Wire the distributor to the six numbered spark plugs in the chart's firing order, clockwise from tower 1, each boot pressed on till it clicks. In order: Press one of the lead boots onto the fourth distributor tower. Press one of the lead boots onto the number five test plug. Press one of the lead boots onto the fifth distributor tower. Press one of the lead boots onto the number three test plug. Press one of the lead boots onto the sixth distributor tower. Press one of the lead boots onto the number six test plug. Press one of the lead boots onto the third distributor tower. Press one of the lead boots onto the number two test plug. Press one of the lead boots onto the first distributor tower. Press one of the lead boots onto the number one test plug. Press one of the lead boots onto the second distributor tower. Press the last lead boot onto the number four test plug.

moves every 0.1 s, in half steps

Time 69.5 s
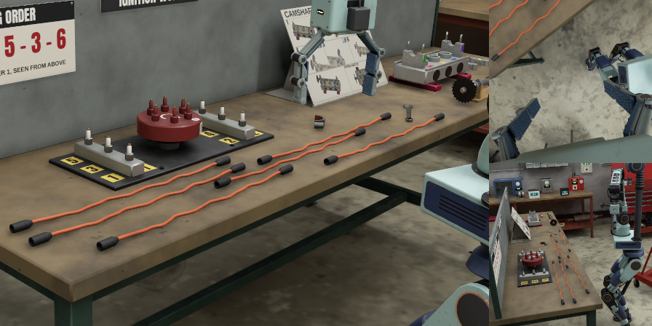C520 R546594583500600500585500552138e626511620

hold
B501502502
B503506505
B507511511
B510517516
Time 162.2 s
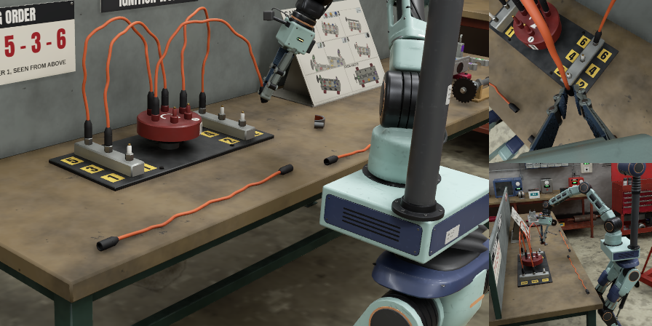C520 R523632738459591492480499598016e587535670

R440518487494500535500
R451516490494500529500
R464512492495500521500
R480506496497500511500
hold
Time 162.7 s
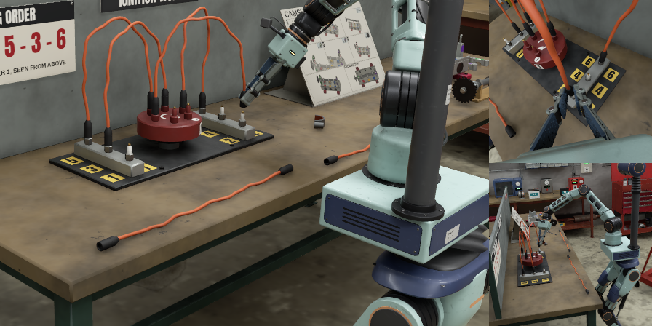C520 R511636735439579488480500598016e593541675

hold
hold
R500506500
R499514499
R499520499
R500522500
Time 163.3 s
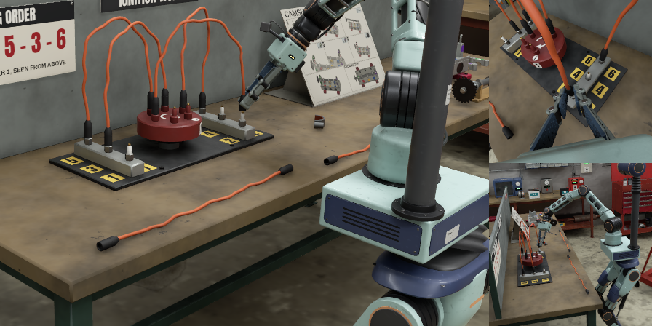C520 R511638735439579488480500598016e593543676

R500520500
R500520500
R500520500
R499522499
R499522499
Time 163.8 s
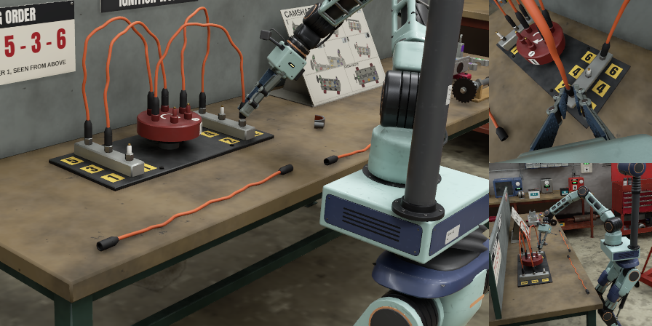C520 R511643735439578488480499598016e593545678

R499524499
R499528499
R499524499
hold
hold
R499512499
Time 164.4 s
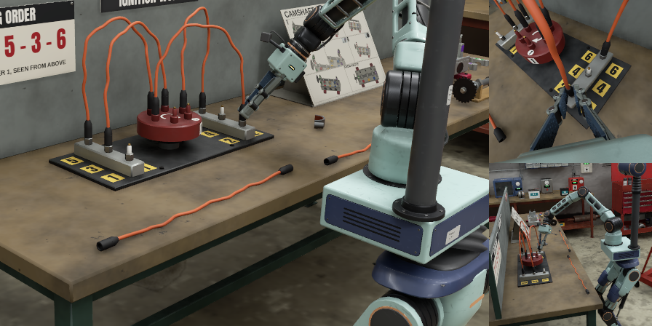C520 R511644735438578488480499598016e593546679

R499502499
R499498499
R499496499
hold
hold
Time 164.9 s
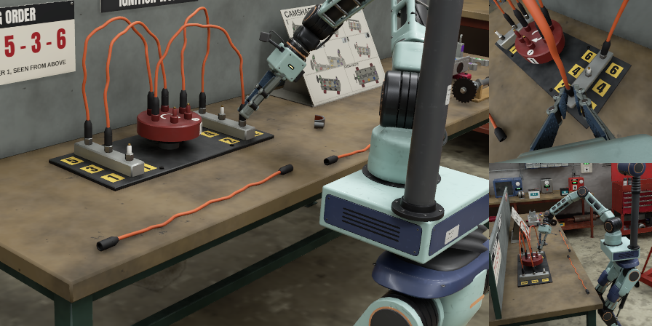C520 R511644735439579488480500598016e593545678

R500496500500500500511
hold
hold
hold
R508496503501498499500
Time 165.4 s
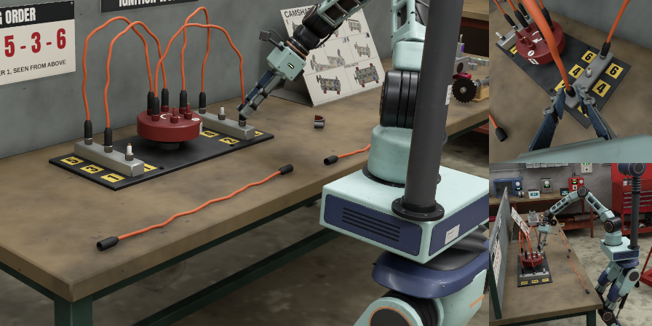C520 R511644735439579488480499598027e593545678

R522484504503498494500
R539472505508496488509
R554468506512492481500
R559470506514490477500
R563476505516490472500
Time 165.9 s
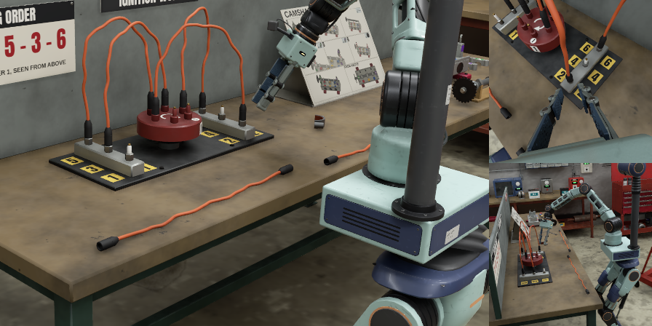C520 R522637737451587492475494597037e592537672

R562480503517490471500
R561484499517488471500
R552488489517488468500
R540492475517488468500
R525494459519490470500
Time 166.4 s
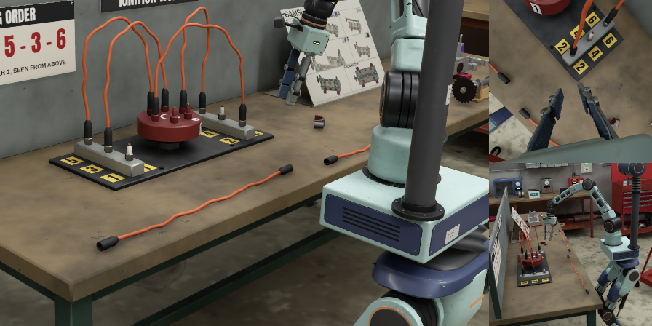C520 R537633734477597504462487592036e586527660

R513498445519490470500
R505498434519488470500
R499500431517488468500
R499502431516490470500
R498504429516490470500
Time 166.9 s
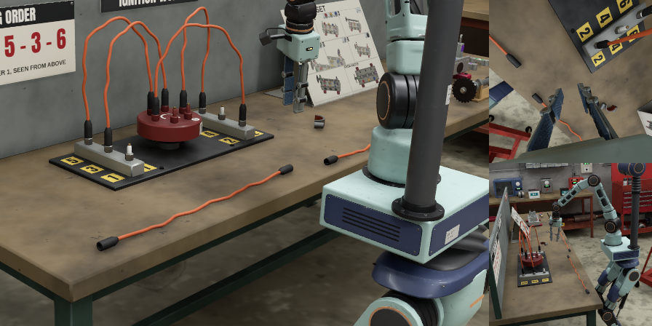C520 R539633719501598518450484585036e576517641

R498504429519490470500
R495506429517488468500
R492512432516488470500
R489518434517490471500
R485522433519490470500
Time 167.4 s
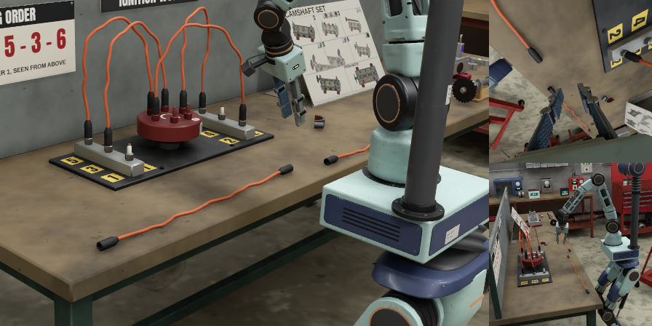C520 R537636698527589538436487576036e568514631

R484524434516490470500
R483526437516490470500
R485528438517490471500e431530522
R485530441518490473500
R488536451516490472500
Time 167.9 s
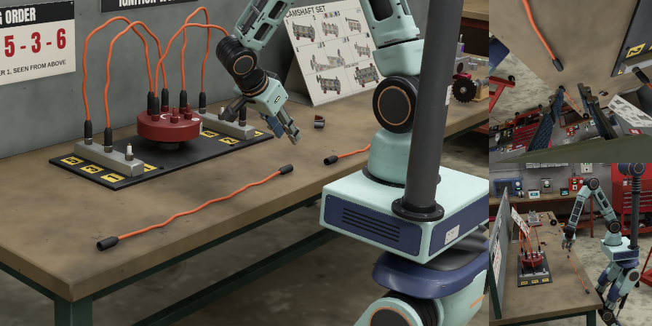C520 R532643681544571555427494568036e551521635

R490538466513492475500
R494536481511494482500
R499526493506496489500
R500512497502498496500
hold
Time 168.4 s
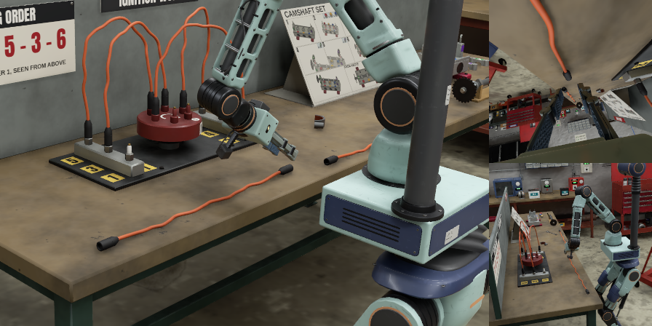C520 R531651676551558563423500563036e534531638

hold
hold
R503516503499500501489
R504532507
R505540509
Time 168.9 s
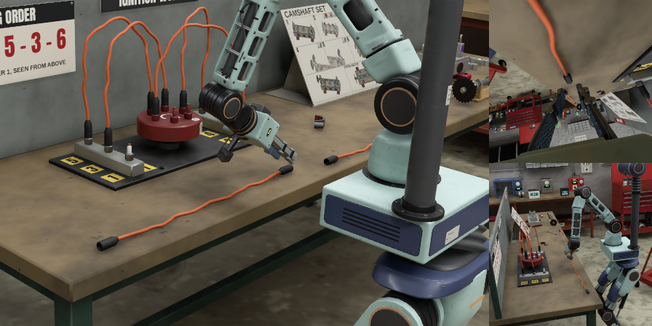C520 R531654676551559563423500563025e533533639

R505536506
R503526503
R501514501499500501500
R501508501
hold
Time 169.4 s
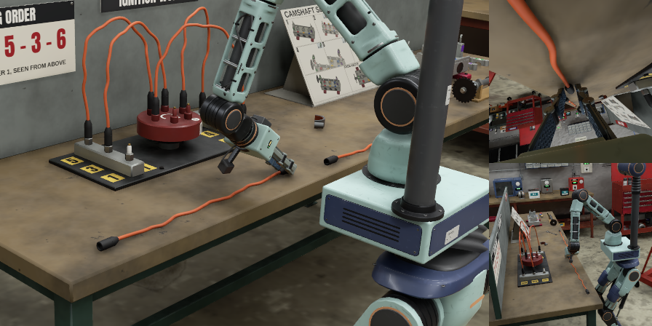C520 R532660677551560562423500563025e529537642

hold
R500498500500500500474
R500500500
hold
hold
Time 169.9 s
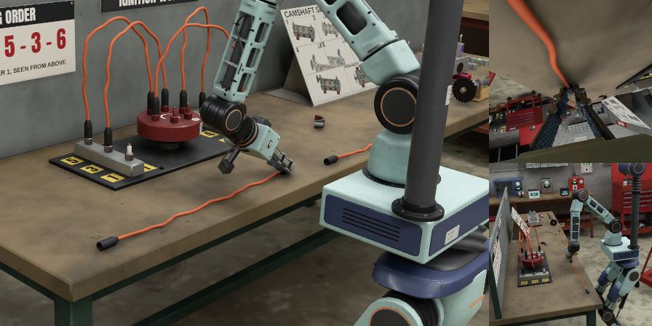C520 R532660677551560562423500563017e529537642

hold
hold
hold
hold
R500486500494500505500
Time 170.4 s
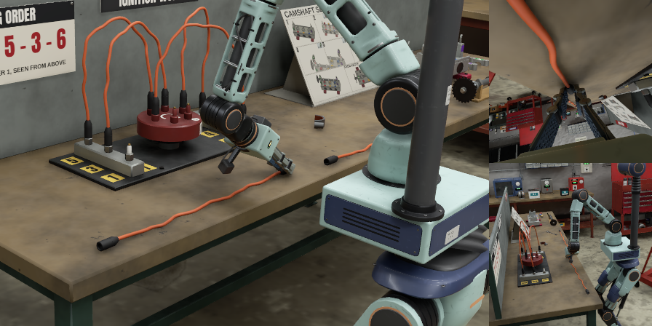C520 R532660677550560562423500563016e529537642

R500470503488500511500
R497454506479500516500
R490446509475502520500
R478444517472504523500
R466448525473506524500
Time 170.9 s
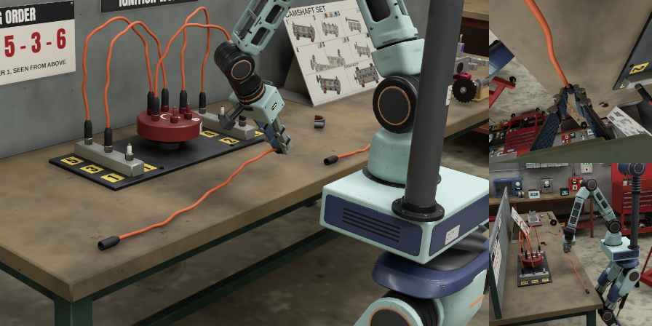C520 R529647680539580546424499565016e551522637

R456454529473506524500
R452456530472506525500
R450456531473506527500
R453458532475508526500
R450456531473508527500
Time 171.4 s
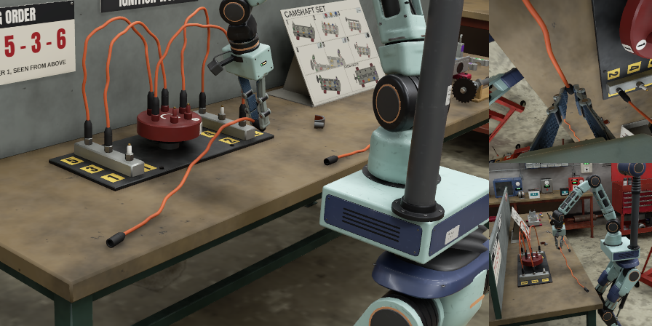C520 R516634689520596522429498570016e564517637

R452458530472506525500
R453462529473506527500
R455464530475508526500e522514542
R457470528477512526500
R462478526480516526500
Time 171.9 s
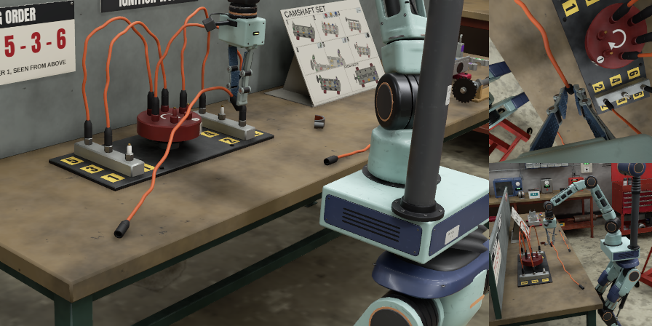C520 R504625697496600498435499576016e569520647

R466488522483518526500
R469492520483522526500
R472496520485526525500
R474498518487528525500
R474498516487526525500
